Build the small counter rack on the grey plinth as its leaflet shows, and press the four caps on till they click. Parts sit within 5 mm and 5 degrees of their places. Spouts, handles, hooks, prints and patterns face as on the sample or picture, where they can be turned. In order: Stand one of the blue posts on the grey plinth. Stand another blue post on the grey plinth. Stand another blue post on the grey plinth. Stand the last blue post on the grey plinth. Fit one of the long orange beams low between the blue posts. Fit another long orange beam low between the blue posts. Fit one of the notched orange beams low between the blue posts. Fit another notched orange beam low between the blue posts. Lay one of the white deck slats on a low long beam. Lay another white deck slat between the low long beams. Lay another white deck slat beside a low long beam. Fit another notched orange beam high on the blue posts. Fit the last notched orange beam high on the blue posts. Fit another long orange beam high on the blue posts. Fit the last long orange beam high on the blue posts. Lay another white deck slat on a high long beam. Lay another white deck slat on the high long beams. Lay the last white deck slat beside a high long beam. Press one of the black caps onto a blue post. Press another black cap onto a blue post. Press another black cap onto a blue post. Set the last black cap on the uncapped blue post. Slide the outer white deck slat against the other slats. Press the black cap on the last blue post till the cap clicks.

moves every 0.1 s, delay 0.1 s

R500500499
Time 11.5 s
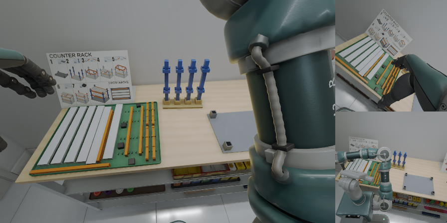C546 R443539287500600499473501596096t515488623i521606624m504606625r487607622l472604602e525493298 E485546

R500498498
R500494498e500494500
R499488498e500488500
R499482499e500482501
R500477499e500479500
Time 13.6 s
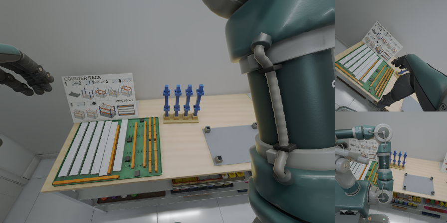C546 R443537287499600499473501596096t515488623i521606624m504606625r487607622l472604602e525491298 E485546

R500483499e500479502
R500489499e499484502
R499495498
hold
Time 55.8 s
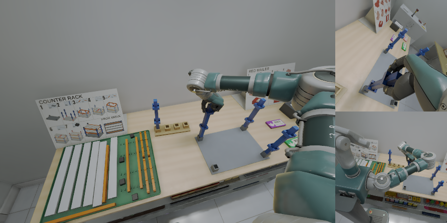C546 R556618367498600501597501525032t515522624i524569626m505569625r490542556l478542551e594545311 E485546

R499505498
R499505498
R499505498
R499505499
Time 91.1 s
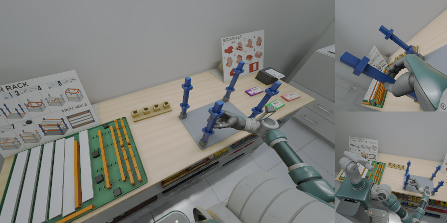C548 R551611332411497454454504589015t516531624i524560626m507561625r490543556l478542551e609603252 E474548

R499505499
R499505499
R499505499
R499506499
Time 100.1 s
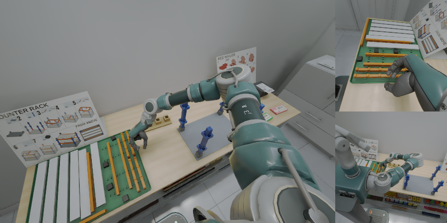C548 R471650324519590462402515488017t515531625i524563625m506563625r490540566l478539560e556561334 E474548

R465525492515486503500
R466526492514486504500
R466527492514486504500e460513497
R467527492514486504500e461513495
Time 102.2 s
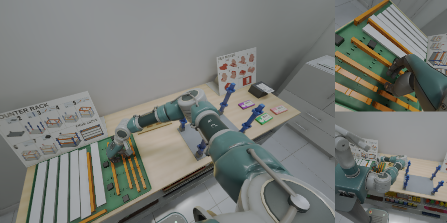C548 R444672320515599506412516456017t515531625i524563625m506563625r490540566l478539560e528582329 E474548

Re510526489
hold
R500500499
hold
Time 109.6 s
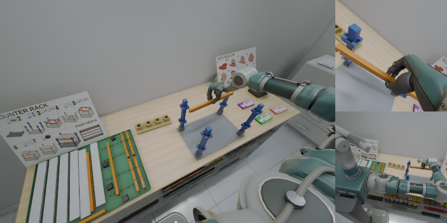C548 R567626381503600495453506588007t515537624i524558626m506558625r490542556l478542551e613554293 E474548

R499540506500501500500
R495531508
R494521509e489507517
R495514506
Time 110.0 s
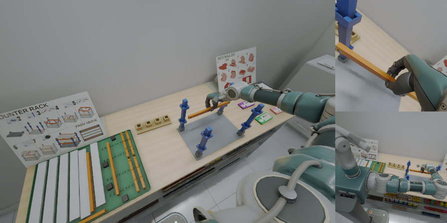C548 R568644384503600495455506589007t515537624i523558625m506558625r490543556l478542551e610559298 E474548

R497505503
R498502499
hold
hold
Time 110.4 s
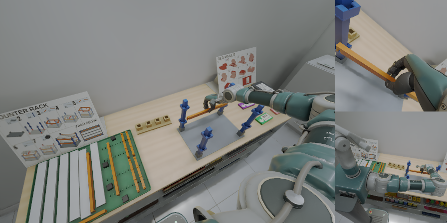C548 R567648386503600495455506589007t515537624i523558625m506558625r490543556l478542551e607560302 E474548

hold
hold
R498497498
hold
hold
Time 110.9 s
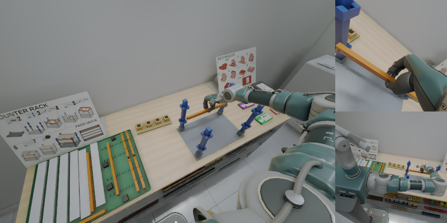C548 R567648386503600495455506589007t515537624i523558625m506558625r490543556l478542551e607560302 E474548

hold
R500501497500502499500
R500504497499504498500
R498507501499504498500
R496507505
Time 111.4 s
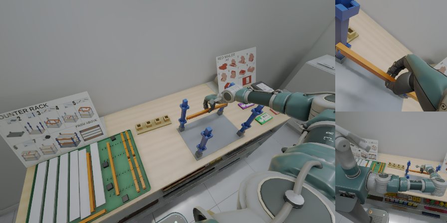C548 R567649386505600494458507590007t515537624i523558625m506558625r490543556l478542551e606561303 E474548

R495506505
R494503503500500500500
R495500503
R495499504500499500500
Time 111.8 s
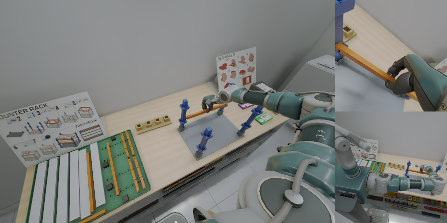C548 R566652388505600494459508591007t515537624i523558625m506558625r490543556l478542551e605562305 E474548

R496499505500497500500
R496500504500497500500
R498501502501498500500
R498503500
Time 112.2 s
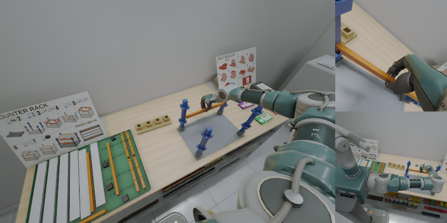C548 R564653391505600494456508589007t515537624i523558625m506558625r490543556l478542551e602563307 E474548

R499505499
R499507498
R499507498
R499506498
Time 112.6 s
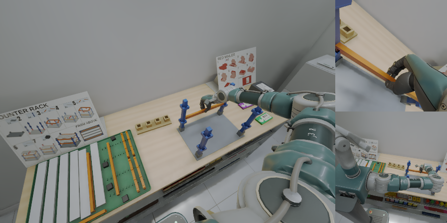C548 R564655391505600494456507589007t515537624i523558625m506558625r490543556l478542551e602565308 E474548

R499503498
hold
Rt502520492i499489496
hold
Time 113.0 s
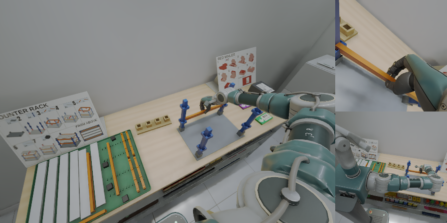C548 R564657391505600494456507589007t515537624i523558625m506558625r490543556l478542551e601565308 E474548

Rt502515494i499492497m500492496
R499499498t501505498i499497499m500497499
Rt500499500i499501500m500501500
Rt500499500i499501500
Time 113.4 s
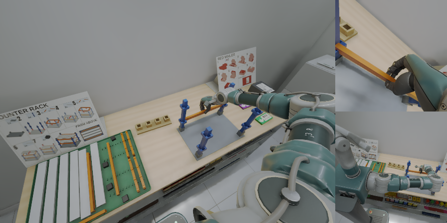C548 R564657392505600495456507589010t515535624i523559626m506560626r490543556l478542551e601565308 E474548

Rt500499500i499502500m500502500
Rt500498500i500502500m500502500
Rt500494500i500505500m500505500r500499501l500499501
Rt500493500i500506500m500506500r500500503
Ri500505500r500499504l500499504
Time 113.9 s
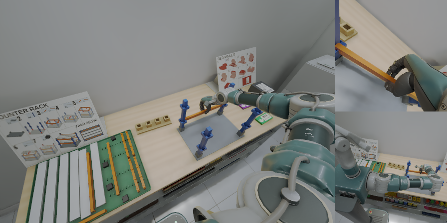C548 R564657392505600494456507589020t515529624i523565626m506565626r490542557l478541551e601565308 E474548

Ri501503500l501499503
Rr500497504l501499506
Rr500498504
R499497498l500499504
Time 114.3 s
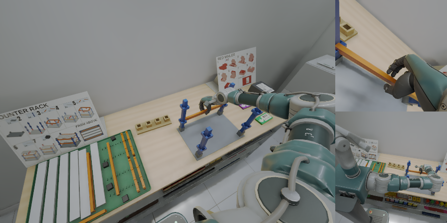C548 R564657392505600494456507589025t515527624i524567626m506567626r490540563l479540557e601565308 E474548

R499492498r500500502l500500502
R498484498500499500500t500502500i500496500m500497500r500500502
R494471495500498500500t500503499i500497499m500497499
R490460492500497500500t501510498i499495499m500494498r500501499l501500498
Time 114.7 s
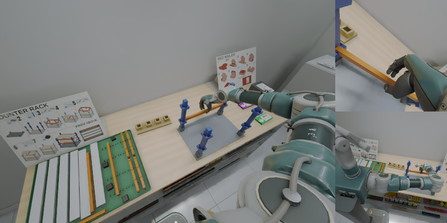C548 R563651391505600494454507589021t515528624i524565625m506565625r490540565l478539559e603563307 E474548

R482453487500494500500t500501500i500499500m500499500r500500501l501500500
R474453482500491500500t501506499i499496499m500497499r500500499l500500499
R469453480500490500500t500497502i500501501m500502501r500500501l500500501
R468453480500490500500t500497501
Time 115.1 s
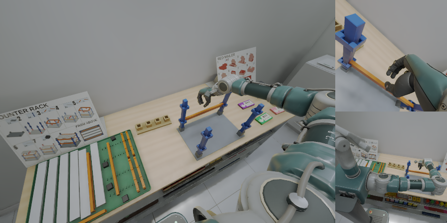C548 R554633386505600495445507583013t516534623i523562625m506562624r490540565l479539559e607558302 E474548

R469453481500490501500
R469454481500490501500
R470457481500490501500
R470463481500490500500
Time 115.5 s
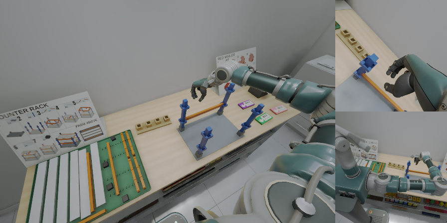C548 R544616379505600496436506576019t515530624i523564626m506564625r490540566l479539559e608556301 E474548

R469477480500489500500
R467490479500489501500
R466498479500489501500
R467501479500489501500
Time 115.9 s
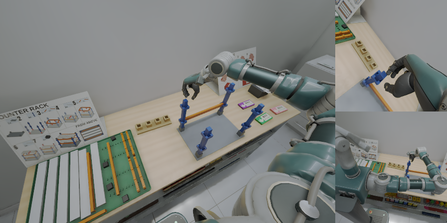C548 R529608371505600498423505564019t515530624i523564626m506564625r490540566l479539559e607556303 E474548

R468507479500489500500e492500511
R467514479500489501500
R463521477500488501500
R460527474500487501500
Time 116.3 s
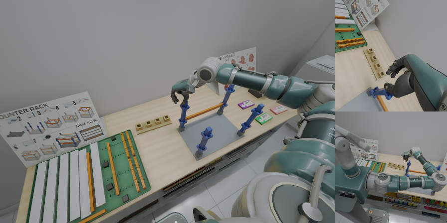C548 R516614363504600498414505551019t515530624i523564626m506564625r490540566l479539559e603557308 E474548

R457529472500486500500
R457529472500485500500
R456529472500485501500
R457529472500486501500e473514520
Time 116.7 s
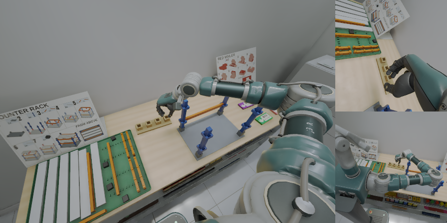C548 R499626352504600499405505532019t515530624i523564626m506564625r490540566l479539559e594563316 E474548

R457529472500486501500e471513520
R457528473501486501500
R457529472500485501500
R457529472500485501500
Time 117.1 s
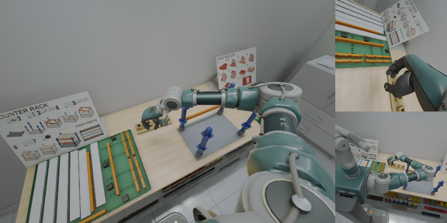C548 R484636343504600500401504515019t515530624i523564626m506564625r490540566l479539559e585567322 E474548

R457529472500486501500
R456528473500486500500
R457528472500486500500e457519510
R457529472500486501500e455518508
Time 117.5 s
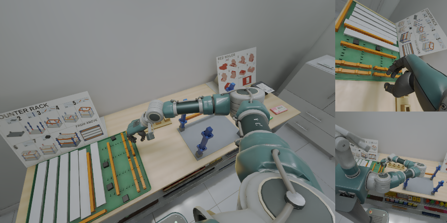C548 R465650331504600499400504492019t515530624i523564626m506564625r490540566l479539559e564578328 E474548

R457529473501486501500
R457529473500485501500
R457528472500485501500
R458528473500486501500
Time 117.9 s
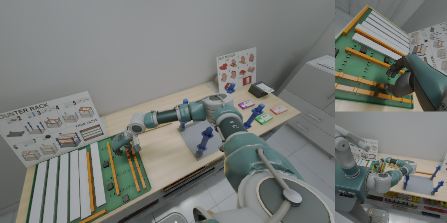C548 R450660321503600500404502473019t515530624i523564626m506564625r490540566l479539559e550584329 E474548

R461527474500487500500
R465524478501489500500
R476519484501492501500
R488514491500496501500
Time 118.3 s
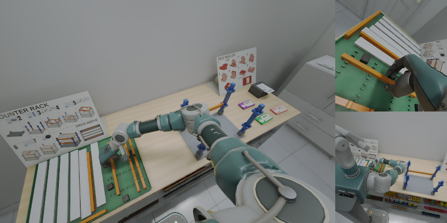C548 R434672311502600500410502456019t515530624i523564626m506564625r490540566l479539559e529594324 E474548

R497508497
hold
hold
hold
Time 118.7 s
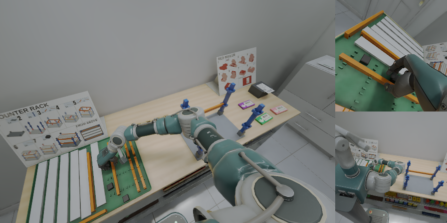C548 R433674311502600500411501455019t515530624i523564626m506564625r490540566l479539559e528596323 E474548

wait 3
R500500499
hold
hold
R501503499
R501507499
R500513499e495504497
R499516499501499500500
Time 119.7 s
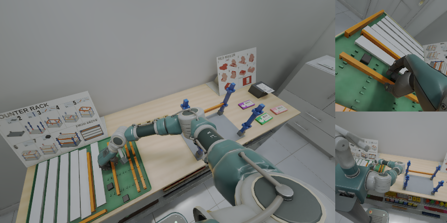C548 R434676311502600500411501455019t515530624i523564626m506564625r490540566l479539559e528596323 E474548

R499514499
R500510498
R500505498
hold
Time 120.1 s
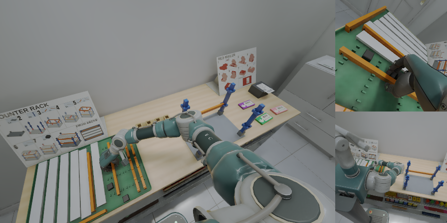C548 R433682311502600500411502454019t515530624i523564626m506564625r490540566l479539559e526599321 E474548

hold
Rt500503500i500495500m500497500
Rt500505500i500493500m500495500
Rt500505500i500493499m500495500
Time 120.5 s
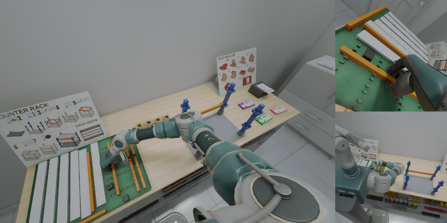C548 R433682311502600500411502454014t515532624i524560626m506561625r490540566l479539559e526599321 E474548

Rt500505500i500498499m500495500
Rt500502500m500494500
Rt500503499i500496499m500498499
Rt501511496i499492498m499495497r500500498l500500498
Rt502519493i498489497m499492495r500500497
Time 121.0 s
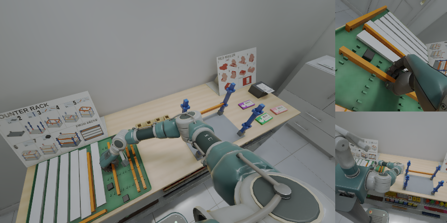C548 R433682311502600500411502454009t515534625i524558625m507558626r490540566l479539559e526599321 E474548

Rt502521492i497488496m499490495r500500497l501500497
R500497499r500500497
R500494499r500500497l501501498
R500487499i498488495m500490495r500500497l501501498
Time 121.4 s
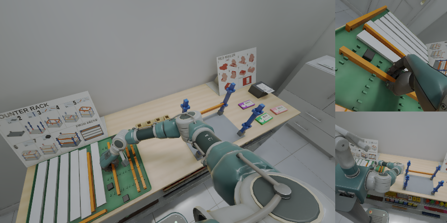C548 R433682311502600500411502454007t515536624i523557626m506558625r490540562l479539556e526599321 E474548

R500480499r500500497l500500498
R500475499l500500498
R500475499r500501497l500500498
R499482498
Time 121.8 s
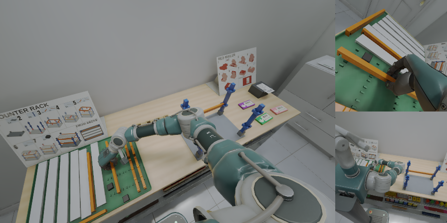C548 R434675311502600500411502454007t515536624i523557625m507557625r490540559l479540554e528595323 E474548

Rt503521492l500501498
hold
Rr499501499
hold
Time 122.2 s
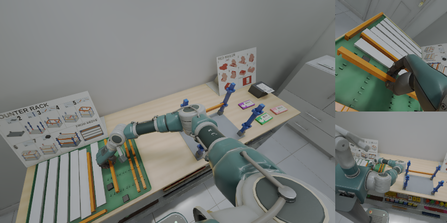C548 R433671311502600500411502454007t515536624i523557625m507557625r490541557l478541551e528593325 E474548

hold
R506495499500502500500r500502499l500501500
R513491501500504500500
R526484503500508500500e530486509
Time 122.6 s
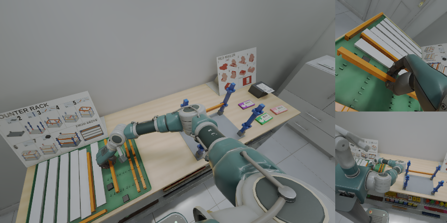C548 R434670311502600500411502455007t515536624i523557625m507558625r490542556l478542551e529593325 E474548

R537478504500511500500e542482510
R546472506500513500500e553480508
R550470506500514500500e557481503
R550469507500515500500e559481498
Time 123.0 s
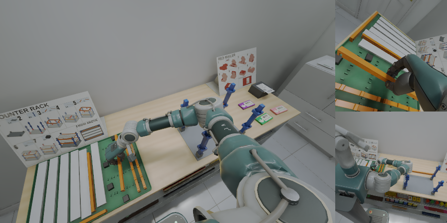C548 R448663313502600500405502468007t515536624i523557625m507558625r490543555l478542551e546587328 E474548

R550469506500515500500e558481493
R550469506500515500500e558478489
R551469506500515500500
R551470506500515500500
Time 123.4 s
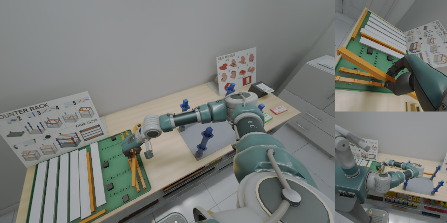C548 R468650317501600500401501489007t515536624i523557625m507557625r490543555l478542551e569579326 E474548

R551470506500514500500
R550469507500514500500
R550469507500515499500
R550470506500515499500
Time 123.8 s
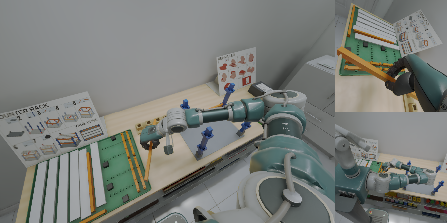C548 R489638320500600500401500510007t515536624i523557625m507557625r490543555l478542551e592569316 E474548

R550470506501515499500
R550470507501515500500t504521492i499490496m498489495
R551470507500515500500
R551469507500515500500
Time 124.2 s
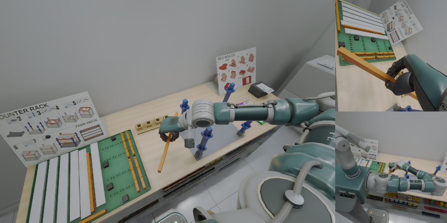C548 R509625324501600501405500532007t515536624i524557625m507557625r490543555l478542551e610558299 E474548

R550469507501515499500
R551471507501515499500e522482440
R552474507500515499500
R554481507500516500500
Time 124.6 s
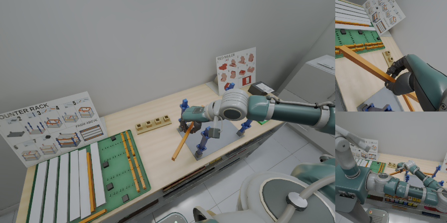C548 R533612328501600502415500553007t516535624i525557625m505557625r490543555l478542551e622548271 E474548

R557489507500517499500
R558495508500518499500e503490452
R558500509500517499500e501495459
R557506509501517499500
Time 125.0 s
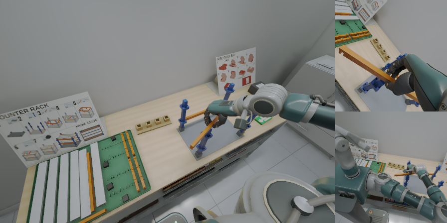C548 R556608331501600501431500572007t516535624i525557625m505557625r490543555l478542551e624543251 E474548

R556513509501517499500
R553522508500516499500
R548529507500514499500
R535540505500511499500e501506503
